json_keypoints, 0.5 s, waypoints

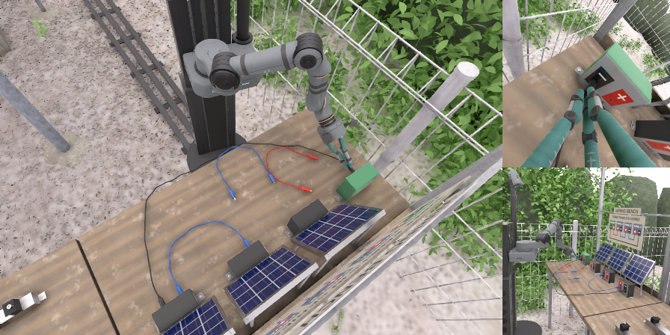R 579 408 55, 73 29 -62, 61 13 78, 9. Base. Camera 964 -211 1093, -43 20 -88, 34 94 4
{"arm": {"points": [491.2, 372.8, 129.0, 570.1, 406.1, 43.7, 587.9, 409.8, 66.7]}, "base": [0.0, 0.0, 0.000]}

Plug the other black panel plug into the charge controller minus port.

{"arm": {"points": [497.2, 374.3, 129.9, 578.6, 408.3, 48.0, 590.9, 410.7, 63.7]}, "base": [0.2, 0.0, -0.001]}
